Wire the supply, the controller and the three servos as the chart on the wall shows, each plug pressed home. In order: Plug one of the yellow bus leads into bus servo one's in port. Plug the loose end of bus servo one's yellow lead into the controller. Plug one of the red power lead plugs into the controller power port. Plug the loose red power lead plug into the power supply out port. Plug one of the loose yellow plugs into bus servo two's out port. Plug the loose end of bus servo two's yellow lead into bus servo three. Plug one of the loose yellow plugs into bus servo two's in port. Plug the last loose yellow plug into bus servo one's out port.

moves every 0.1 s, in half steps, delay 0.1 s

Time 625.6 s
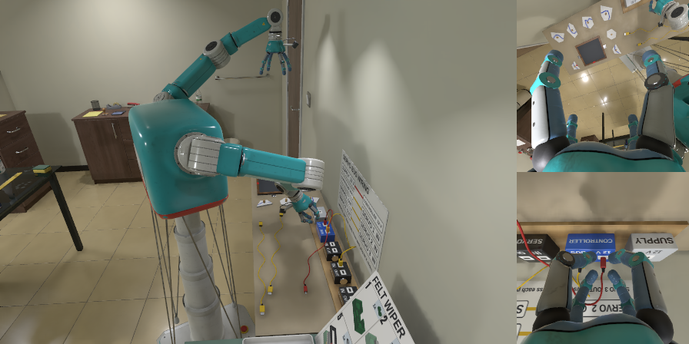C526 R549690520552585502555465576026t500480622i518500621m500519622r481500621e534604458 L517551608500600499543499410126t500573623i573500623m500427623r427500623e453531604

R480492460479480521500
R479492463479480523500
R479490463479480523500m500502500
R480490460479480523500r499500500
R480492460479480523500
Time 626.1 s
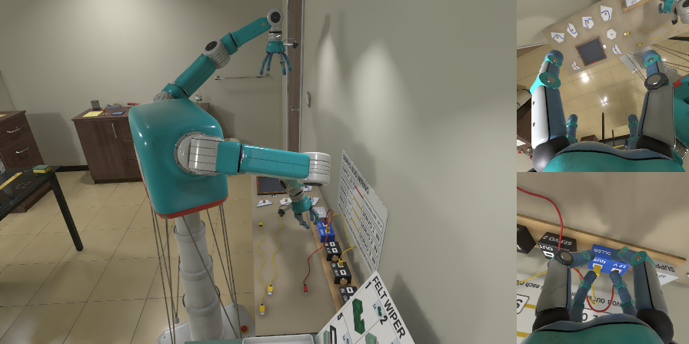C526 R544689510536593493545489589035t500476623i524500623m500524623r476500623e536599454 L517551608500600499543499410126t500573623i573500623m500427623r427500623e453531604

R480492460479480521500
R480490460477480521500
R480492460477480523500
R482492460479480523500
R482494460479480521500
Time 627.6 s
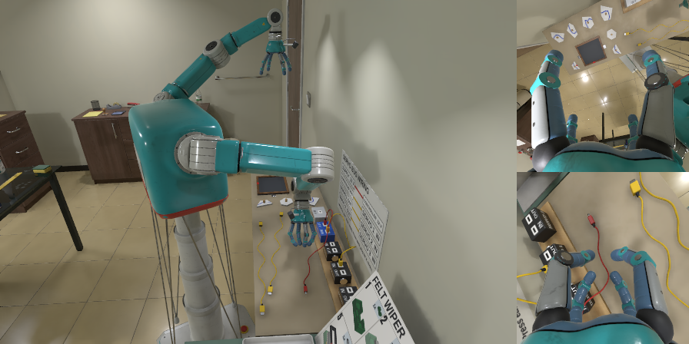C526 R532687474495581442474555579036t500476623i524500623m500525623r476500623e537595451 L517551608500600499543499410126t500573623i573500623m500427623r427500623e453531604

R496502456479480521500
R494502456479480521500
R496504456479480521500
R496508456479480521500
R496512456479480521500
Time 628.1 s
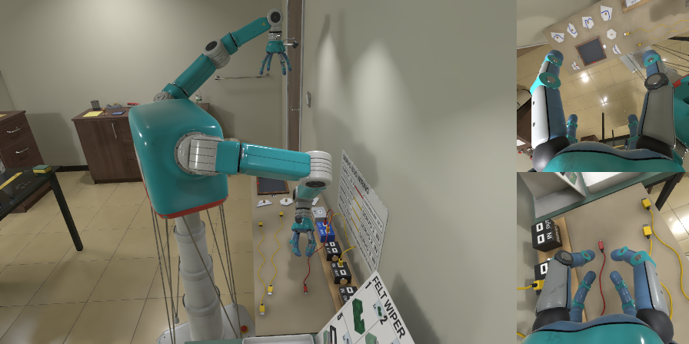C526 R532688463493568427451561562036t500476623i524500623m500525623r476500623e536599452 L517551608500600499543499410126t500573623i573500623m500427623r427500623e453531604

R496514458479480521500
R497518462480482519500
R498526468490488512500
R497528476
R498516486500500500500
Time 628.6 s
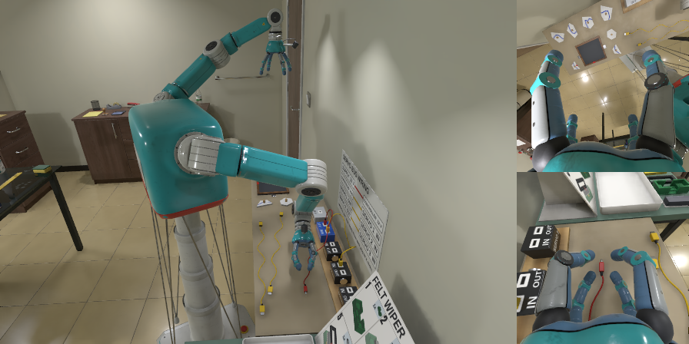C526 R531694452495553415432560541036t500476623i524500623m500525623r476500623e534607454 L517551608500600499543499410126t500573623i573500623m500427623r427500623e453531604

hold
hold
hold
hold
R498512488e497508505
R499528480
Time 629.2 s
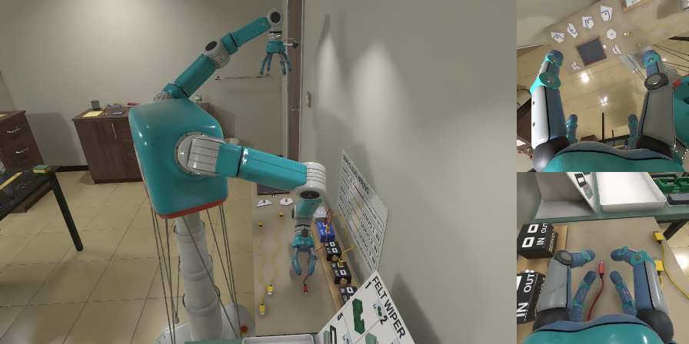C526 R531696450495553415432560541036t500476623i524500623m500525623r476500623e533609454 L517551608500600499543499410126t500573623i573500623m500427623r427500623e453531604

R499534478
R499530480
R498526486
R499524492
R499520496
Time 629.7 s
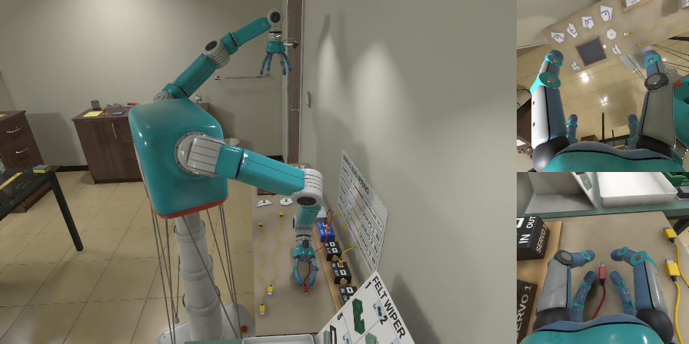C526 R532705446495553415432560541036t500476623i524500623m500525623r476500623e530615453 L517551608500600499543499410126t500573623i573500623m500427623r427500623e453531604

R500514498
R498508500
hold
Rm500503501r497500501
Rm500504502
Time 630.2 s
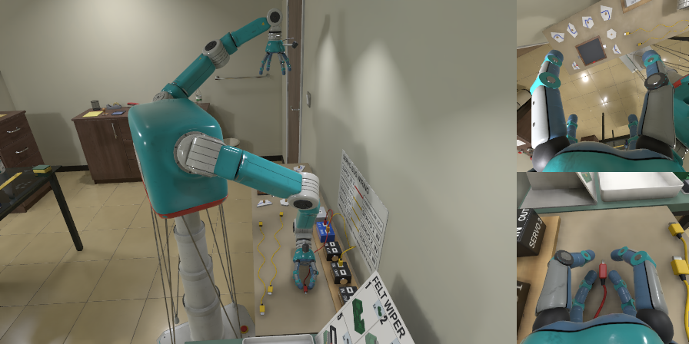C526 R532708445495553415432560541032t500476623i524500623m500521622r478500622e529618453 L517551608500600499543499410126t500573623i573500623m500427623r427500623e453531604

Rt500504500i496500500m500499501r501500501
Rt500512500i488500500m500491501r510500501
R497506496t500512500i488500500m500490501r510500501
R497504496t500508499i492500499m500494500r506500500
Rt500505496i490500494m500491494r509500494
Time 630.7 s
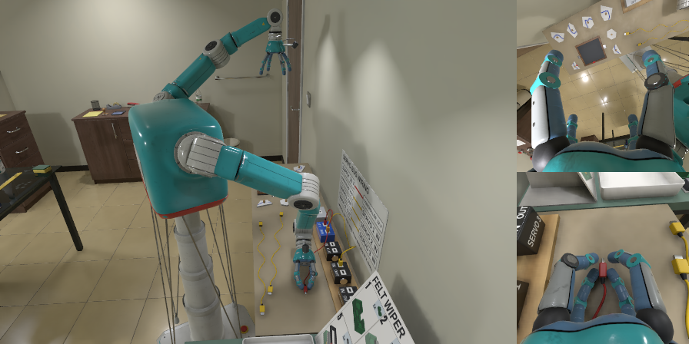C526 R532709446495553415432560542016t500486623i515500624m500515624r485500624e529618454 L517551608500600499543499410126t500573623i573500623m500427623r427500623e453531604

Rt500512491i480500486m500478485r522500485
Rt500518485i472500477m500469474r531500474
Rt500517487i476500479m500467472r533500472
Ri480500482m500466471r534500471
Ri481500484
